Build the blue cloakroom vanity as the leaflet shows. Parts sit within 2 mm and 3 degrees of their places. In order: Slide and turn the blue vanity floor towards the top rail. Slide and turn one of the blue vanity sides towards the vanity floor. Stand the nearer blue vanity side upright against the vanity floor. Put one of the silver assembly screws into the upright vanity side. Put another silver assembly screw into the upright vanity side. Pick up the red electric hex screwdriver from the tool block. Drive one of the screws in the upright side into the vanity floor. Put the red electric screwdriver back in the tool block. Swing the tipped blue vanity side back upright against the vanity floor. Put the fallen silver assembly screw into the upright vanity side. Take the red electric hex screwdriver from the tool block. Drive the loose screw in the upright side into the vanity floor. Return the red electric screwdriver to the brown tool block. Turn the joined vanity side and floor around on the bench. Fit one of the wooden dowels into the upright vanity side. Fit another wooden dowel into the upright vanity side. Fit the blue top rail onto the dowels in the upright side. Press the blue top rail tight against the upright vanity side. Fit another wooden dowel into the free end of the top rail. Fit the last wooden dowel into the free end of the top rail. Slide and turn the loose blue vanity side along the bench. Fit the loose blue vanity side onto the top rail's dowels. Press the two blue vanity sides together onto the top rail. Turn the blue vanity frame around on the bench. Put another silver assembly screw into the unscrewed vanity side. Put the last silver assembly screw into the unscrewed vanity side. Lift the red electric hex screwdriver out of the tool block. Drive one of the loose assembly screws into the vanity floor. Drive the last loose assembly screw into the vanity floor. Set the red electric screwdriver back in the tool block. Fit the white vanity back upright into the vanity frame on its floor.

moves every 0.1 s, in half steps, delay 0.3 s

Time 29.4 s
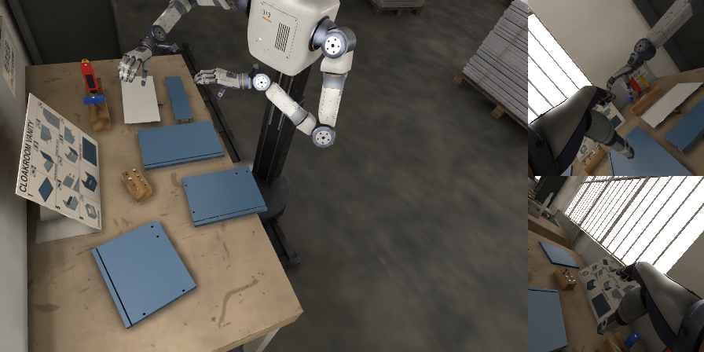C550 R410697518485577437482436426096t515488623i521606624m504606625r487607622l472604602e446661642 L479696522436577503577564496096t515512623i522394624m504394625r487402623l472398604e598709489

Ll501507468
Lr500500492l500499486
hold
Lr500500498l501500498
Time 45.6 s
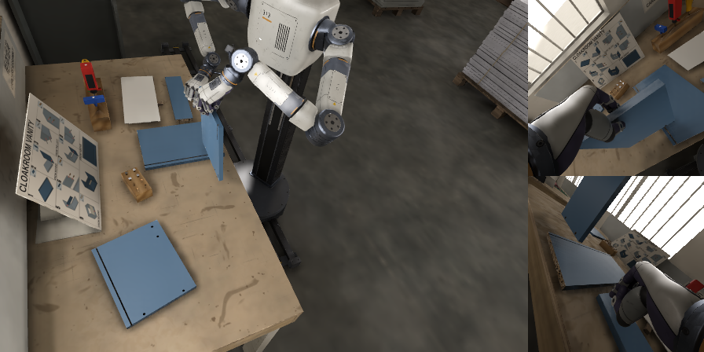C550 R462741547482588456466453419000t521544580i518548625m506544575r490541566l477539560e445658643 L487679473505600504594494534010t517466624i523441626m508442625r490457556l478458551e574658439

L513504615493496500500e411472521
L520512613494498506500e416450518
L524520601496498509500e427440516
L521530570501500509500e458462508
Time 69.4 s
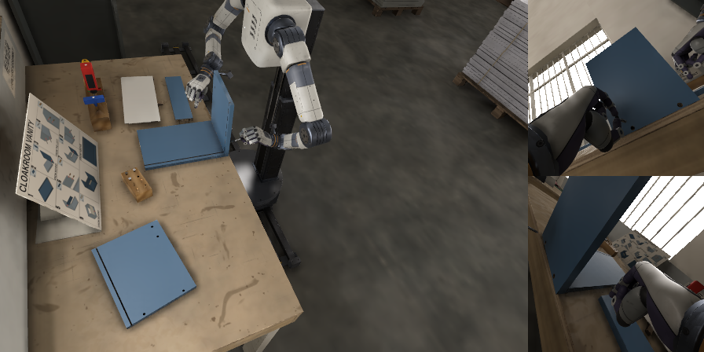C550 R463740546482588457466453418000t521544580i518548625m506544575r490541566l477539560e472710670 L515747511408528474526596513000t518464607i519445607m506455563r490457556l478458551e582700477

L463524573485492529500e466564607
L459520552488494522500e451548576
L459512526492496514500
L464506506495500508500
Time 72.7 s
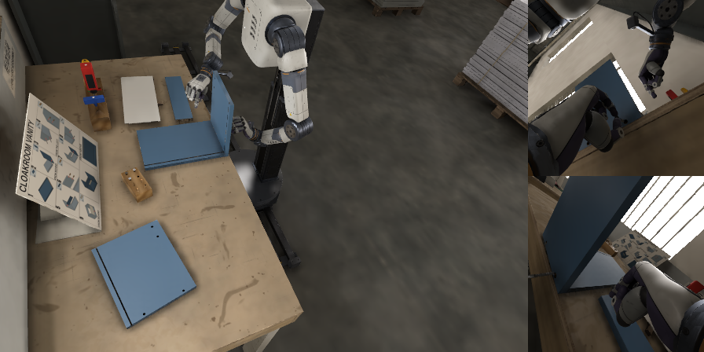C550 R463740546482588457466453418000t521544580i518548625m506544575r490541566l477539560e472710670 L498755533405502467502600501000t518464607i519445607m507456564r490457557l478458552e576718503

Lm500500499r500499499
hold
hold
L499498498502506496500
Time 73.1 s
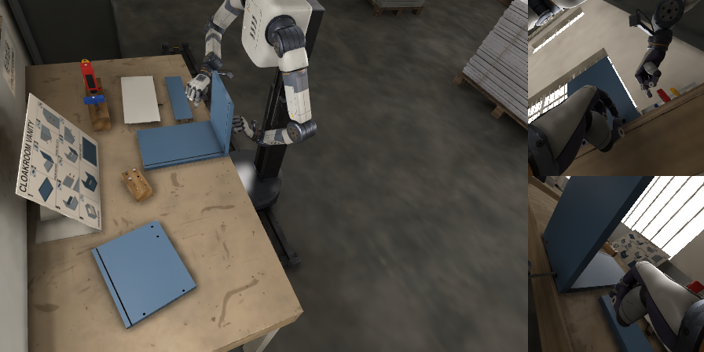C550 R463740546482588457466453418000t521544580i518548625m506544575r490541566l477539560e472710670 L498755533404512476511599504000t518464607i520445607m507455563r490457556l478458551e578715498

L498498497504512491500
L497498495506516487500
L498498497506516487500
hold
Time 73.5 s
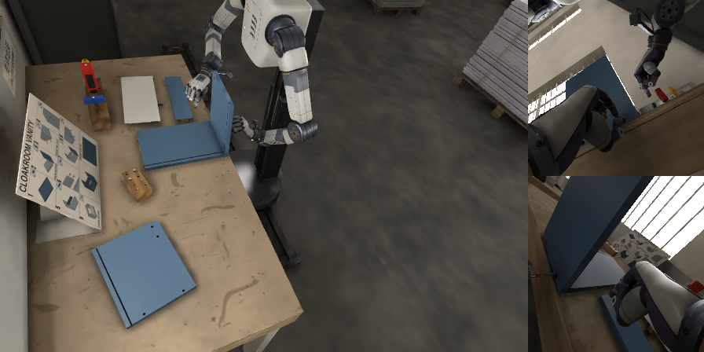C550 R463740546482588457466453419000t521544580i518548625m506544575r490541566l477539560e472710670 L498755533403514479513599504000t518464607i519445607m507455563r490457556l478458551e579713495

hold
hold
hold
hold
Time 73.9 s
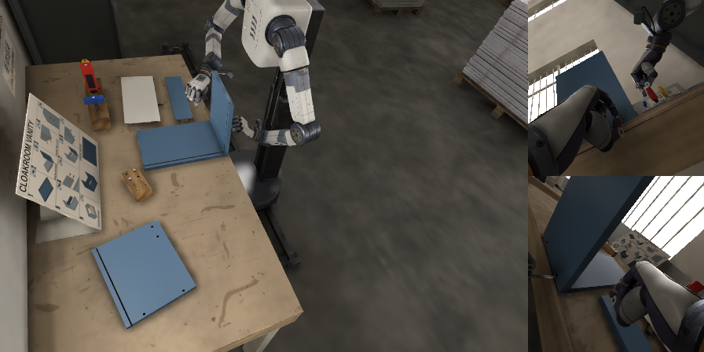C550 R463740546482588457466453418000t521544580i518548625m506544575r490541566l477539560e472710670 L498755533403521488521598506000t518464607i519445607m507455563r490457556l478458551e580711491

L495498496498502501500
L490496495499502503500
L487496494
L484498494
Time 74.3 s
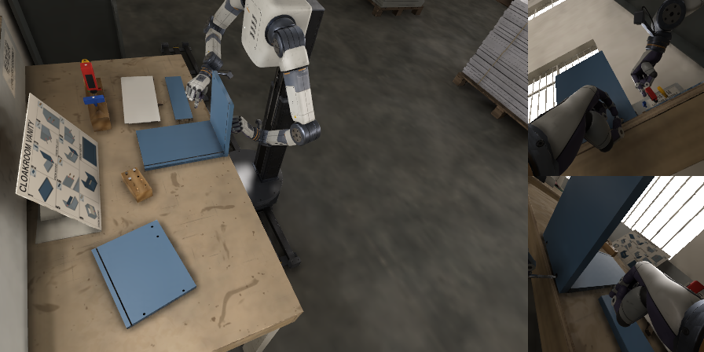C550 R463740546482588457466453418000t521544580i518548625m506544575r490541566l477539560e472710670 L497755533403521488520598505000t518464607i519445607m507455563r490457556l478458551e579711491

L484498494
L486500492
L490500495
hold
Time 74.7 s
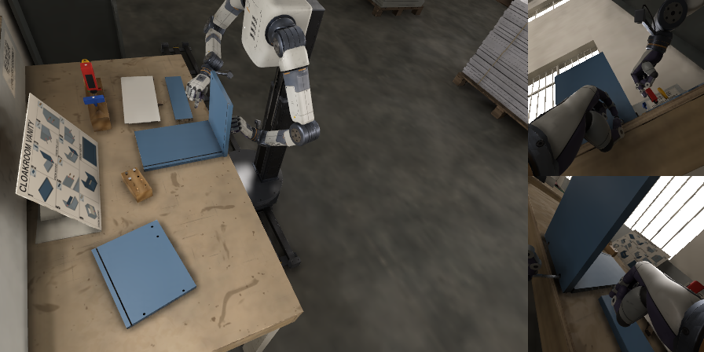C550 R464740546482588457466453418000t521544580i518548625m506544575r490541566l477539560e472710670 L495754532403520488519598505000t518464606i519445607m507455563r490457556l478458551e578711490

hold
hold
hold
L506500501
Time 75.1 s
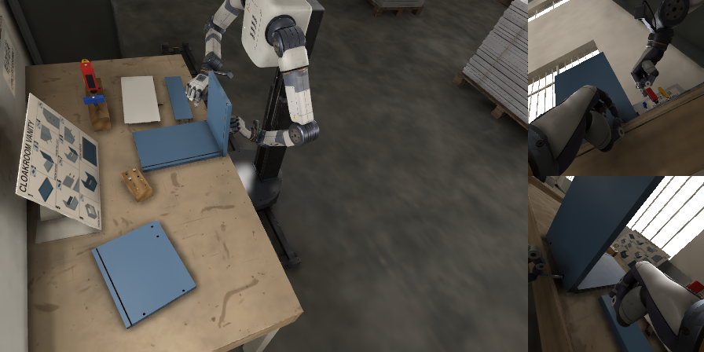C550 R463740546482588457466453418000t521544580i518548625m506544575r490541566l477539560e472710670 L494754531403520488519598505000t518464606i519445607m507455563r490457556l478458551e578711490

L513500506
L517500508
L517500508
L512500504
hold
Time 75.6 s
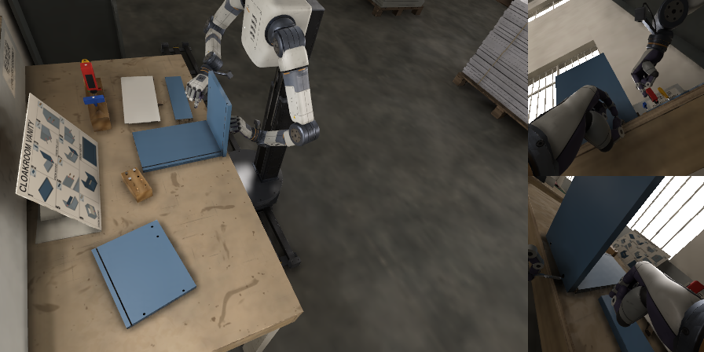C550 R463740546482588457466453418000t521544580i518548625m506544575r490541566l477539560e472710670 L496754532403520488519598505000t518464606i519444608m507455563r490457556l478458551e579711490

L500502500
hold
hold
hold
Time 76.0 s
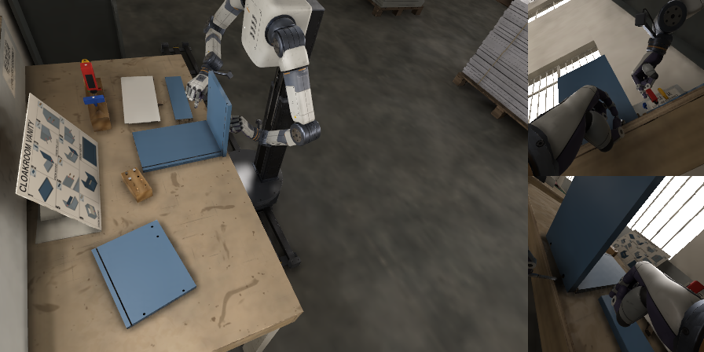C550 R463740546482588457466453418000t521544580i518548625m506544575r490541566l477539560e472710670 L498754533403520488519598505000t518464606i519444608m507455563r490457556l478458551e579711490

L500500500
L501500502
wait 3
L493502497497496507500
L487502494494492513500
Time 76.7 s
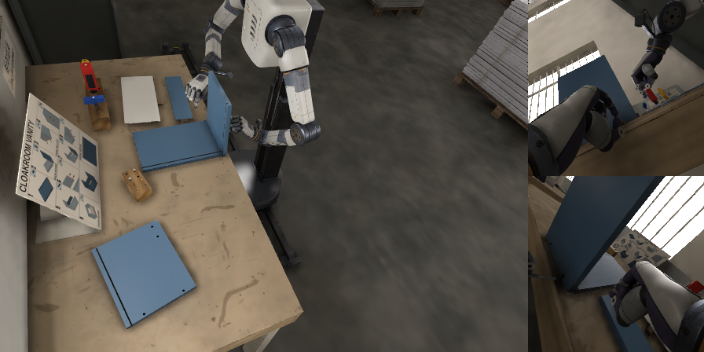C550 R463740546482588457466453418000t521544580i518548625m506544575r490541566l477539560e472710670 L498754533403520488519598505000t518464606i519444608m507455563r490457556l478458551e579711490

L482502495492490517500
L483502496492490514500
L489502498495492508500
L494500499498496504500
hold
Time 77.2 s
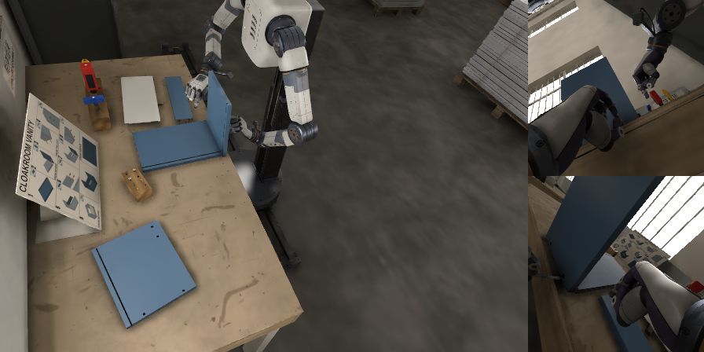C550 R463740546482588457466453418000t521544580i518548625m506544575r490541566l477539560e472710670 L495754532402511483511599502000t518463606i519444608m507455563r490457556l478458551e576714495

hold
hold
L498502497499498506500
L496502498495496510500
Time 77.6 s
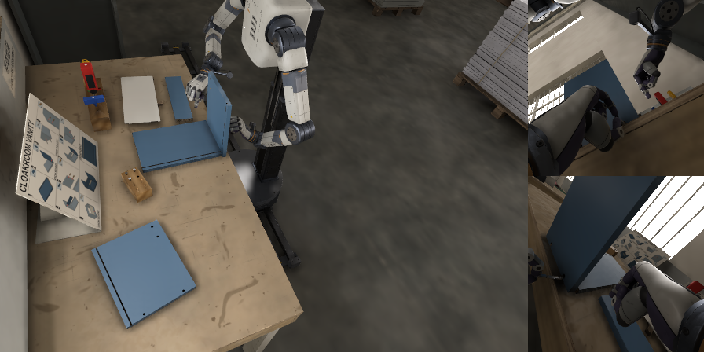C550 R463740546482588457466453418000t521544580i518548625m506544575r490541566l477539560e472710670 L494754532402508480508600501000t518463606i519444608m507455563r490457556l478458551e575715496

L496502498494496513500
L494502499494496513500
hold
hold
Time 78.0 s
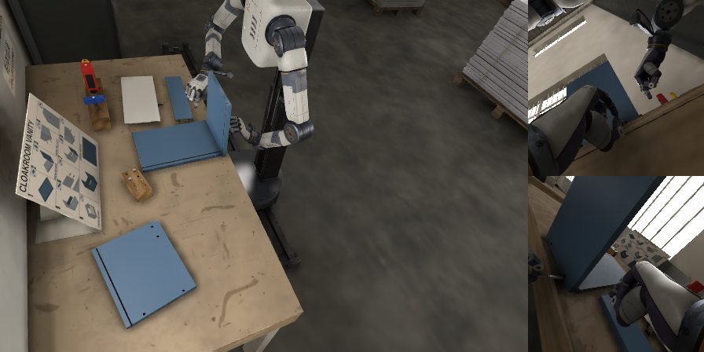C550 R463740546482588457466453418000t521544580i518548625m506544575r490541566l477539560e472710670 L494754531402502478502600498000t518463606i519444608m507455563r490457556l478458551e574717498

hold
L496502498497496507500
L496502498494494513500
L494502499492492514500
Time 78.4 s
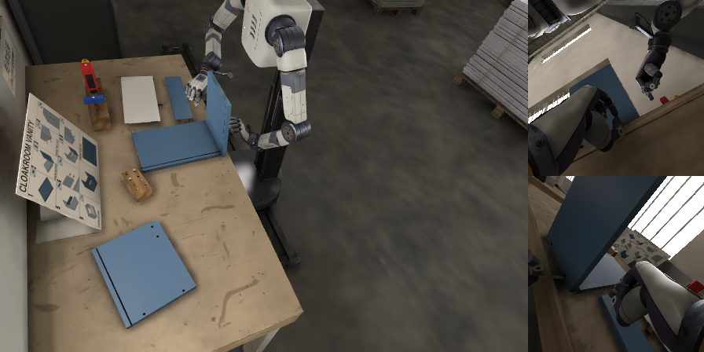C550 R463740546482588457466453418000t521544580i518548625m506544575r490541566l477539560e472710670 L494754531403498477499600497000t518463605i519444608m507455563r490457556l478458551e572718499

L496502500494494513500
L496502500496496509500
Lt500496498i500506497
hold
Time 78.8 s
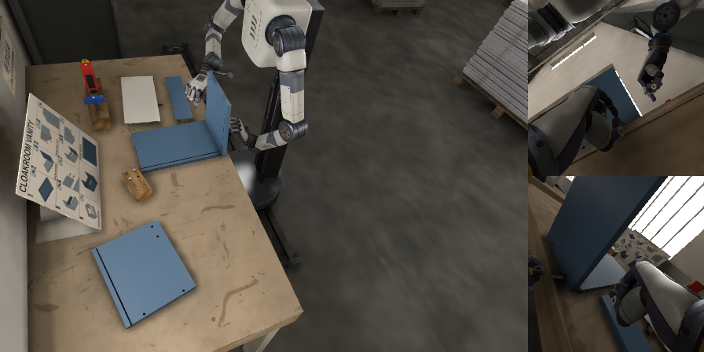C550 R463740546482588457466453418000t521544580i518548625m506544575r490541566l477539560e472710670 L494754531404488473490599493000t518463605i519443608m507455563r490457556l478458551e569720503

hold
L502498499498498501500
L503498501498498504500
L504500502495496508500
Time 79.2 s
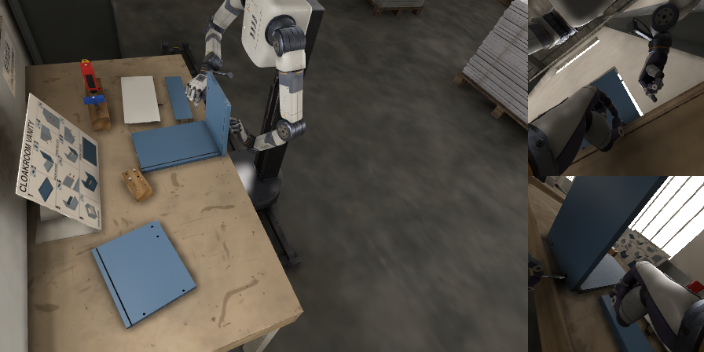C550 R463740546482588457466453418000t521544580i518548625m506544575r490541566l477539560e472710670 L493754531405486473488599492000t518463605i518443608m507455563r490457556l478458551e568720504

L504500502494496513500
hold
L500500500
hold
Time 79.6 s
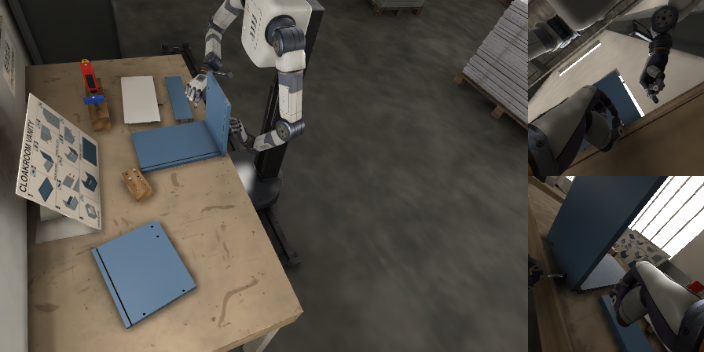C550 R463740546482588457466453418000t521544580i518548625m506544575r490541566l477539560e472710670 L494753531406480471483598489000t518463605i518444609m507455563r490457556l478458551e566721506

hold
L498500501
L498498504
Lt500497499i501506496
L498498504
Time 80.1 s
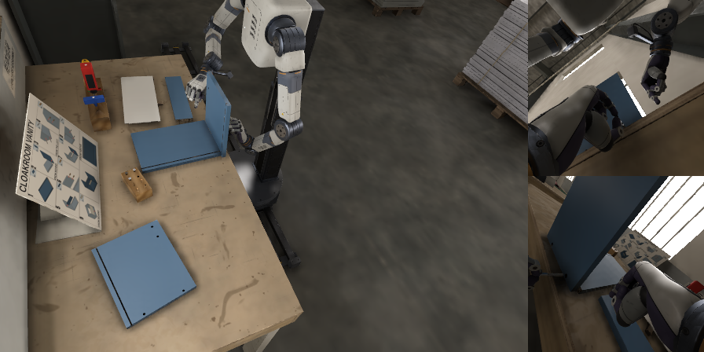C550 R463740546482588457466453418000t521544580i518548625m506544575r490541566l477539560e472710670 L494753531407479471481598488000t518463605i518444609m507455563r490457556l478458551e565722507

L498498504
L498496504
hold
hold
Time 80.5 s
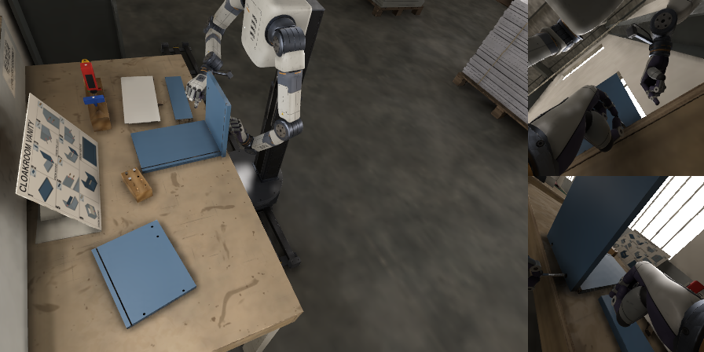C550 R463740546482588457466453418000t521544580i518548625m506544575r490541566l477539560e472710670 L494753532407479471481598488000t518463605i518444609m507455563r490457556l478458551e565722507

hold
L500502500
Lt500497499i502507495
L498504501
L497504499
L496502498
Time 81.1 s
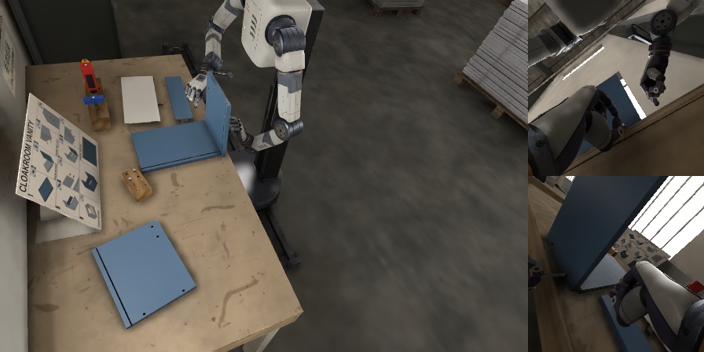C550 R463740546482588457466453418000t521544580i518548625m506544575r490541566l477539560e472710670 L493753532407479471481598488000t518463605i518444608m507455563r490457556l478458551e565722507

L495500496
L495500496t500493496i499502500
L495500496
L493500497
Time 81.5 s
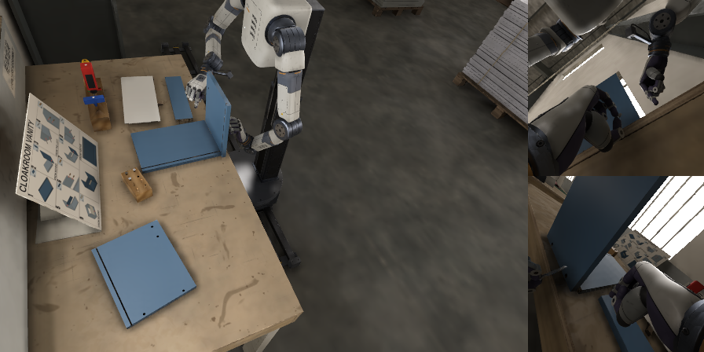C550 R463740546482588457466453418000t521544580i518548625m506544575r490541566l477539560e472710670 L493753532407479471481598488000t518465607i520448605m507455563r490457556l478458551e565722507

L493500497
hold
hold
hold
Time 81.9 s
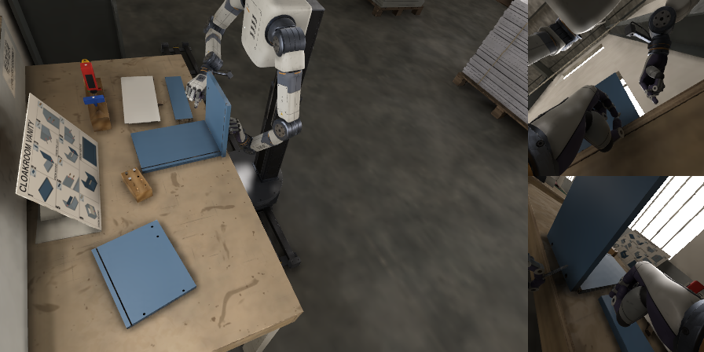C550 R463740546482588457466453418000t521544580i518548625m506544575r490541566l477539560e472710670 L492753531407479471481598488000t518464607i519447606m507455563r490457556l478458551e564722507

L506496498
L513490494
L522484491502500499500
L528478485505500497500
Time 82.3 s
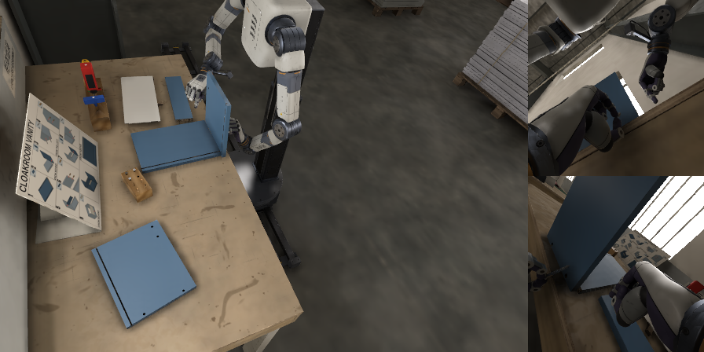C550 R463740546482588457466453418000t521544580i518548625m506544575r490541566l477539560e472710670 L492753531407479471481598488000t518464607i519447606m507455563r490457556l478458551e564722507

L534474479512502490500
L535470473518504484500
L537470469523504481500e564458452
L537470469525504479500
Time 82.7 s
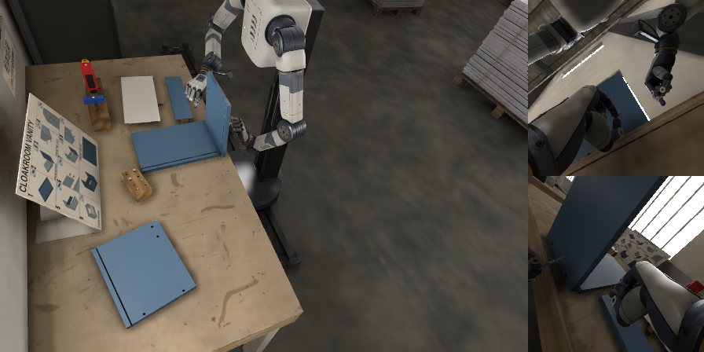C550 R463740546482588457466453418000t521544580i518548625m506544575r490541566l477539560e472710670 L497749528406483470485599492000t518464607i519447606m507455563r490457556l478458551e571718501

L537468469525504479500
L536468468525506479500
L535470466524504478500
L535470466525504479500
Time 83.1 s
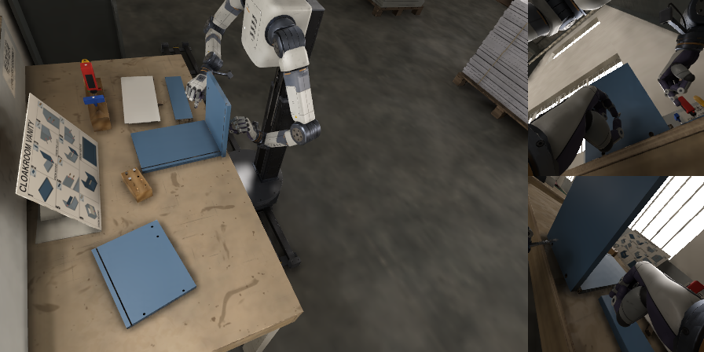C550 R463740546482588457466453418000t521544580i518548625m506544575r490541566l477539560e472710670 L504744522404502472499600509000t518464607i519447606m507455563r490457556l478458551e583709490

L531470464525502479500
L528470461525500479500
L525472458525498479500
L523474454525498479500
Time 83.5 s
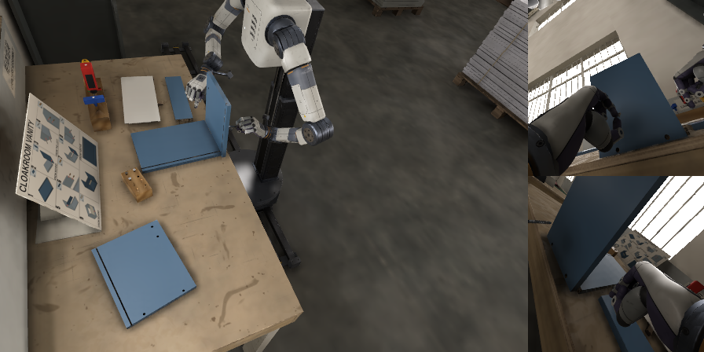C550 R463740546482588457466453418000t521544580i518548625m506544575r490541566l477539560e472710670 L511738515405521477515595526000t518464607i519447606m507455563r490457556l478458551e590697479

L519476452525496479500
L516476450525494479500
L513478449525494479500
L512478448525494479500
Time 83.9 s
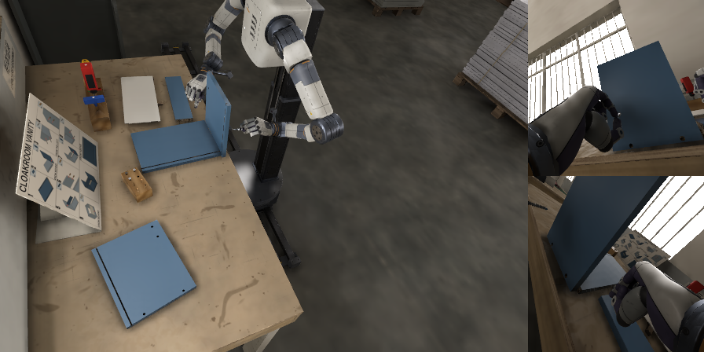C550 R463740546482588457466453418000t521544580i518548625m506544575r490541566l477539560e472710670 L516734506410539481528586542000t518464607i519447606m507455563r490457556l478458551e592684469

L508480445523492481500
L502480444523490481500
L497484443524488482500
L492486439524488482500
